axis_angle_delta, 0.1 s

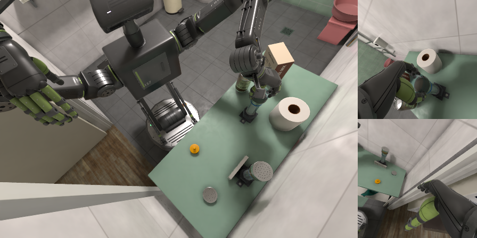R 276 -256 450, 0 0 -100, 100 0 0, 96, tips 15 -12 123, 21 106 124, 4 106 125, -13 107 122, -28 104 102. L 465 282 186, 0 0 -100, -42 -91 0, 49, tips 16 -14 124, 24 -78 125, 6 -79 125, -10 -41 59, -22 -41 53. Camera 615 -92 743, -40 10 -91, 52 84 -14

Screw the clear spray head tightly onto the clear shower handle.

right position: 0.0 0.0 0.0; rotation: -0.74 -0.26 -0.62 0.1
left position: 0.0 0.0 0.1; rotation: 0.00 0.00 -1.00 8.0; gripper: 3.4; thumb: -0.1 -2.3 -0.5; index: -0.1 1.2 -0.2; middle: 0.0 1.3 -0.3; ring: 0.0 -0.1 -0.1; little: 0.0 -0.1 -0.2
